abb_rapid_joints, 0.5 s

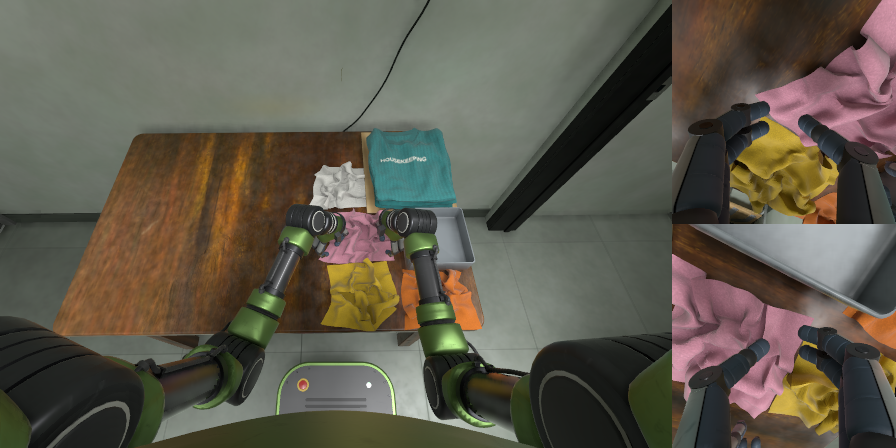R joints -4 0 93 19 -59 149, 523 -159 56, -2 -1 -100, -86 -50 2, 30, tips 0 -24 146, 12 23 147, -12 23 147. L joints -21 6 88 24 -63 140, 509 16 63, -1 2 -100, 56 -83 -2, 29, tips 0 24 146, 12 -23 147, -12 -23 147. Torso joints 680. Base. Head 0 60. Camera 100 0 919, 50 0 -87, 0 -100 0
T_ROB_R: MoveAbsJ [-4.3,0.4,93.3,18.6,-59.1,149.4], vmax, fine, tool0;
T_ROB_R: g_MoveTo 29.6;
T_ROB_R: Set_thumb [0.0,-23.8,145.5];
T_ROB_R: Set_index [11.5,22.9,146.6];
T_ROB_R: Set_middle [-11.5,22.9,146.7];
T_ROB_L: MoveAbsJ [-21.0,5.6,88.4,23.9,-62.7,139.8], vmax, fine, tool0;
T_ROB_L: g_MoveTo 29.4;
T_ROB_L: Set_thumb [0.0,23.8,146.0];
T_ROB_L: Set_index [11.5,-22.9,146.7];
T_ROB_L: Set_middle [-11.5,-22.6,146.8];
Set_torso [679.9];
Set_base [0.0,0.0,0.0];
Set_head [0.0,60.1];

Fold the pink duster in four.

T_ROB_R: MoveAbsJ [-4.3,1.1,86.3,20.3,-53.3,146.3], vmax, fine, tool0;
T_ROB_R: g_MoveTo 29.7;
T_ROB_R: Set_thumb [0.0,-23.9,145.5];
T_ROB_R: Set_index [11.5,23.0,146.5];
T_ROB_R: Set_middle [-11.5,23.4,146.6];
T_ROB_L: MoveAbsJ [-20.9,6.6,80.2,27.5,-57.9,132.6], vmax, fine, tool0;
T_ROB_L: Set_thumb [0.0,23.8,145.9];
T_ROB_L: Set_index [11.5,-23.4,146.7];
T_ROB_L: Set_middle [-11.5,-22.7,146.7];
Set_base [0.0,0.1,0.0];
Set_head [0.1,60.1];
